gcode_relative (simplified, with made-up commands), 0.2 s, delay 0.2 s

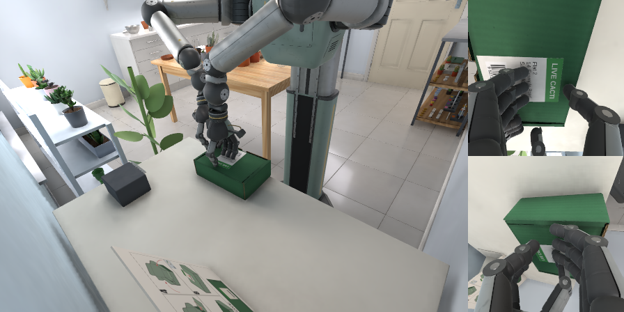R 461 -103 901, 30 35 -88, -95 10 -29, 17, tips 0 -18 144, 23 14 146, 0 16 146, -23 16 146. L 487 -27 890, 6 0 -100, 100 5 6, 48, tips 0 34 145, 23 -32 146, 0 -32 146, -23 -32 146. Base. Camera 949 490 1386, -58 -57 -58, -66 75 -9

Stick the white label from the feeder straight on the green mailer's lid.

T2 G91 G1 X1.7 Y-0.8 Z0.0 A0.2 B-0.3 C-0.7 S48.2
